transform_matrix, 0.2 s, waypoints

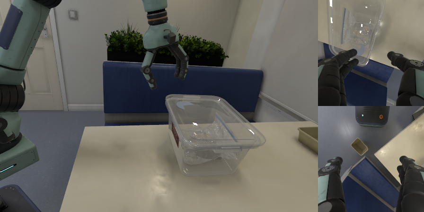R 532 9 335, 0 0 -100, 0 100 0, 152, tips 0 -92 177, 15 90 178, -15 90 178. L 548 561 318, 18 23 -96, -45 -85 -29, 83, tips 0 58 177, 15 -48 178, -15 -48 178. Camera 837 38 500, -46 77 -44, 83 55 10
right matrix: -1.000 0.000 0.000 0.532 0.000 1.000 0.000 0.009 0.000 0.000 -1.000 0.335; gripper: 0.152; thumb: 0.000 -0.092 0.177; index: 0.015 0.090 0.178; middle: -0.015 0.090 0.178
left matrix: 0.875 -0.450 0.178 0.548 -0.482 -0.846 0.229 0.561 0.047 -0.286 -0.957 0.318; gripper: 0.083; thumb: 0.000 0.058 0.177; index: 0.015 -0.048 0.178; middle: -0.015 -0.048 0.178

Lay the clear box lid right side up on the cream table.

left matrix: 0.823 -0.519 0.229 0.560 -0.566 -0.782 0.260 0.562 0.044 -0.344 -0.938 0.303; gripper: 0.073; thumb: 0.000 0.049 0.177; index: 0.015 -0.046 0.178; middle: -0.015 -0.046 0.178
